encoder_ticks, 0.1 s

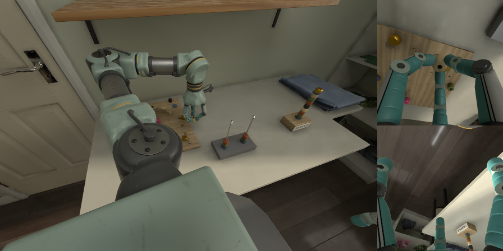R joints 116 18 -103 100 -96 99 138, 450 -34 227, 0 0 -100, 0 100 0, 142, tips 0 -82 147, 71 41 147, -71 41 147. L joints 80 103 -81 123 -122 106 -61, 261 515 106, 0 0 -100, 69 -73 0, 17, tips 0 16 146, 14 -8 146, -15 -9 146. Torso joints 253. Base. Head 67 46. Camera 54 77 550, 27 64 -72, 92 -38 0
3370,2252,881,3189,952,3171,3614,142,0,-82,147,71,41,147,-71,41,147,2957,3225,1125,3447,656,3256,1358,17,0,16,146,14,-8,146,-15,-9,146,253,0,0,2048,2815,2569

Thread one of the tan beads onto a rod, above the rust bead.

3370,2252,882,3189,952,3171,3614,142,0,-82,147,71,41,147,-71,41,147,2980,3125,1242,3440,615,3440,1465,2,0,6,141,2,-1,140,-3,-2,139,253,0,0,2048,2814,2569
